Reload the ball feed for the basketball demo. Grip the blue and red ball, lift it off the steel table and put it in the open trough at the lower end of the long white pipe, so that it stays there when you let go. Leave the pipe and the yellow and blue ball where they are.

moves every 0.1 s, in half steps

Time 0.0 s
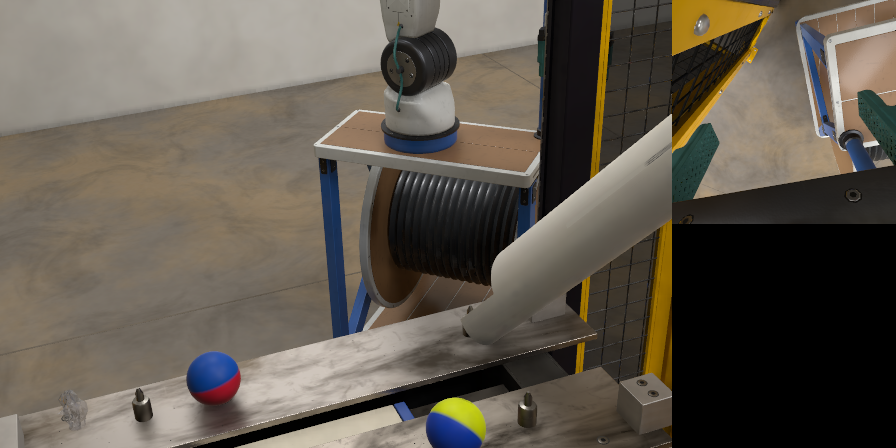C528 R607653670500600500411500545110

hold
R487500506
R467498514
R444496521
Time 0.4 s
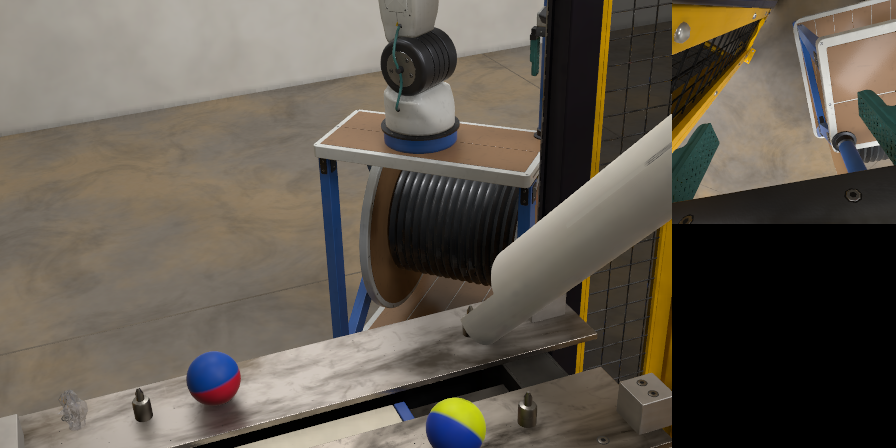C528 R602653672500600500411500545110

R426498523
R411500517
R402500510498500502500
R398500502496500502500
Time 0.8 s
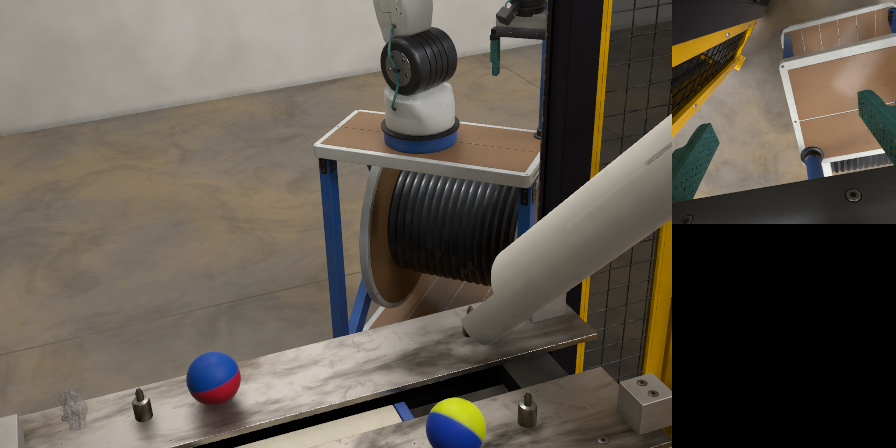C528 R585653675500600500411500545110

R394502493497500504500
R395504482495500505500
R398506474493500505500
R399508466493500507500
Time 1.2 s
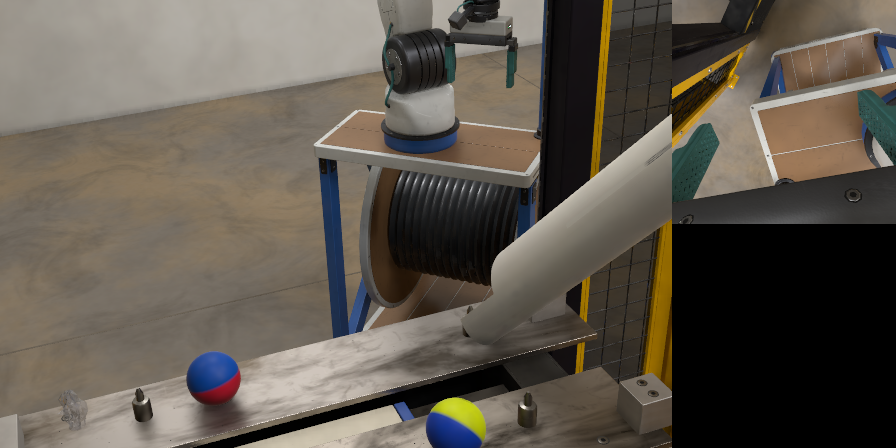C528 R559654670498600495411501545110

R400510460493500507500
R404510455491502507500
R405512451489502507500
R407514445489500507500
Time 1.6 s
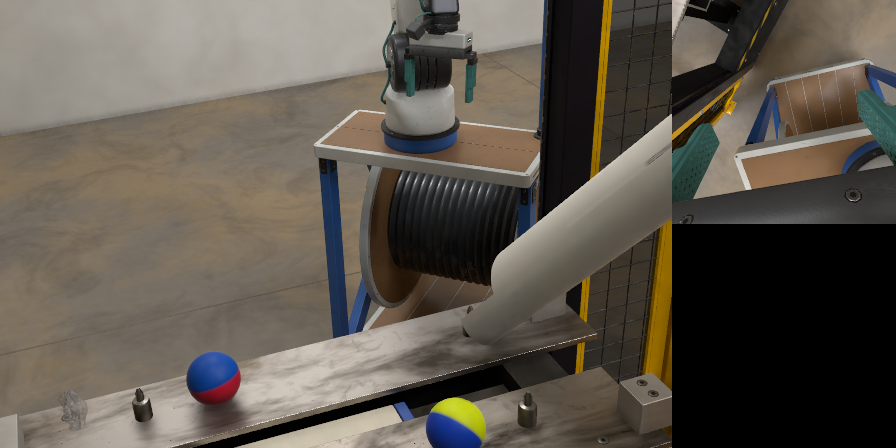C528 R541656662495599489411501546110

R408514443489500507500
R410516438489500507500
R414516436489500507500
R415520434489500509500
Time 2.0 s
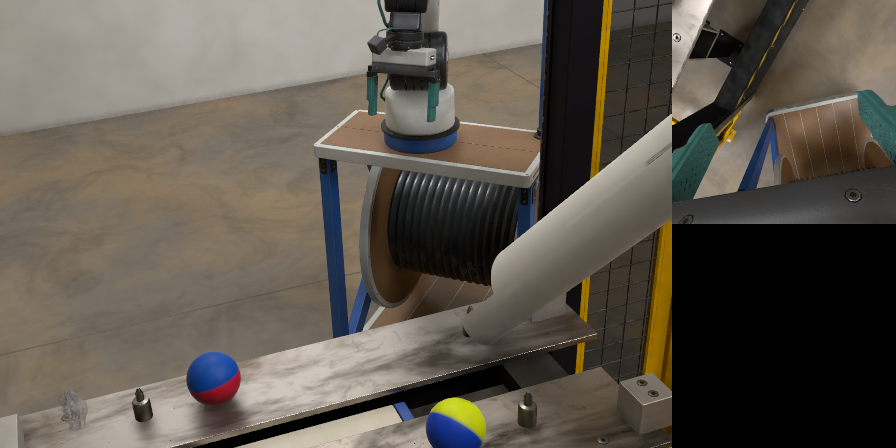C528 R519660646491598481411501545110

R417520429489500509500
R419522429489500507500
R423524427489500507500
R425526426489502507500
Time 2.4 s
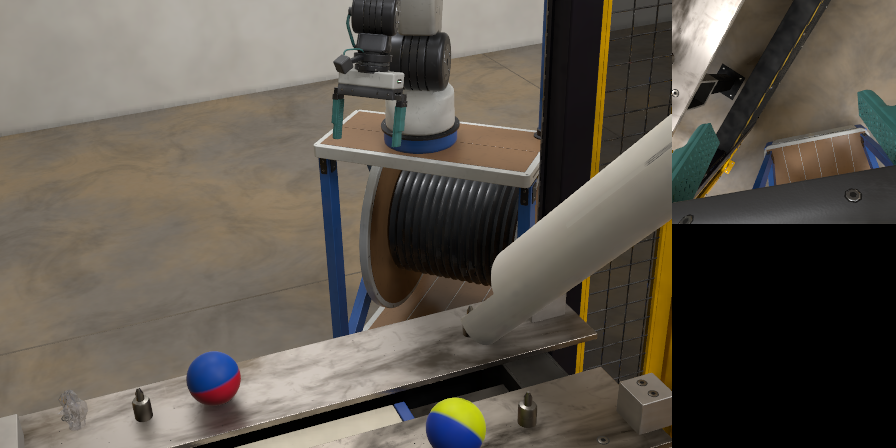C528 R502665631486595473411500545110

R424526424487502508500
R426526424487500508500
R428530422489500507500
R430532420489500505500
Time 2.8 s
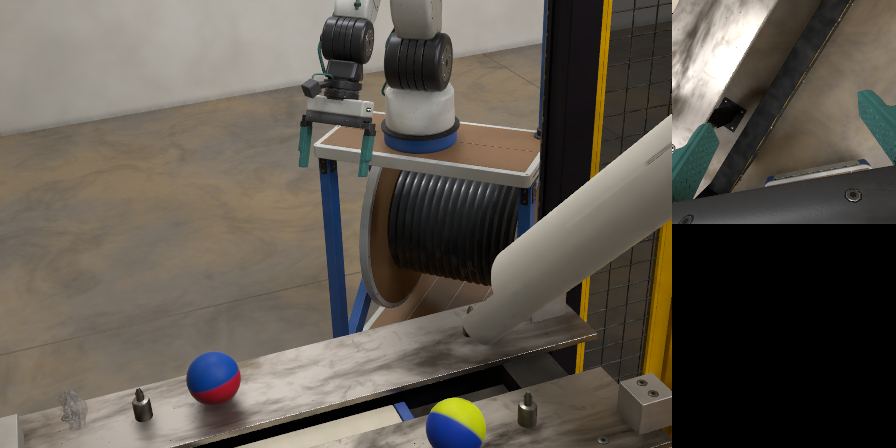C528 R486672614482592465411500546110

R432532422489500505500
R434534421489500507500
R436536419489500507500
R436538419489500505500
